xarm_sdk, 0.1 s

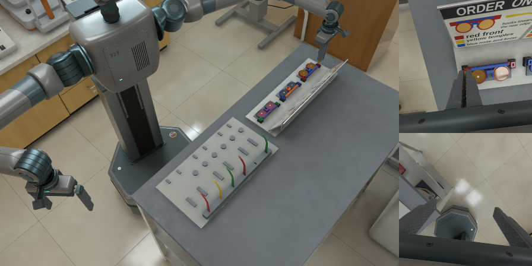R 503 -467 267, 0 0 -100, -64 -77 0, 128. L 432 820 74, 0 0 -100, 17 -99 0, 4. Base. Camera 1179 -359 1316, -50 30 -81, 59 80 -7
right.set_servo_cartesian([502.6, -467.0, 266.6, -179.8, 0.2, -40.0])
right.set_gripper_position(850)
left.set_servo_cartesian([431.5, 819.9, 74.1, -179.9, 0.1, 9.9])
left.set_gripper_position(26)
base.move(0.0, 0.0, 0.0)

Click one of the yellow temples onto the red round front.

right.set_servo_cartesian([502.6, -467.1, 266.6, -179.8, 0.2, -40.0])
left.set_servo_cartesian([432.0, 819.2, 71.8, -179.9, 0.1, 9.9])
left.set_gripper_position(1)
base.move(-0.1, -0.1, 0.0)
